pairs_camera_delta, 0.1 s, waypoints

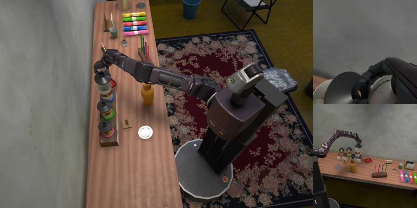R -331 -179 1340, 0 52 85, -96 -23 15, 24, tips 13 20 104, 20 56 105, 5 57 105, -9 35 47, -18 35 43. Base. Camera 2160, -1 -52 -85

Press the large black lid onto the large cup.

position x=-8 y=+22 z=+2 rotation rx=-0.1 ry=-0.1 rz=+0.0 grip=-14 thumb thumb_x=+2 thumb_y=+17 thumb_z=-4 index index_x=-1 index_y=-9 index_z=-2 middle middle_x=+0 middle_y=-9 middle_z=-3 ring ring_x=+1 ring_y=-1 ring_z=+1 little little_x=+0 little_y=+0 little_z=+0 | base forward=+0 left=+0 turn_left=+0.0
